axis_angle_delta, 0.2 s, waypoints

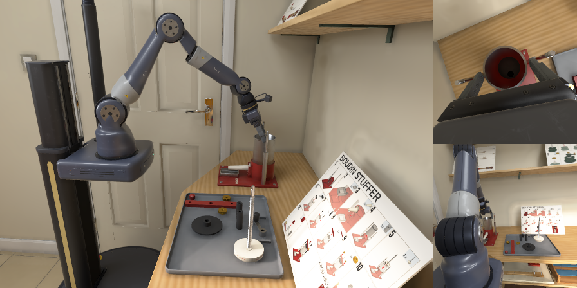R 642 113 198, 47 -2 -88, -4 -100 0, 103. Base. Camera 507 -1006 546, -5 94 -33, 100 6 2

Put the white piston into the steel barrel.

position: -2.1 -1.8 2.3; rotation: 0.03 0.34 -0.94 1.6
base: 0.0 0.0 0.0
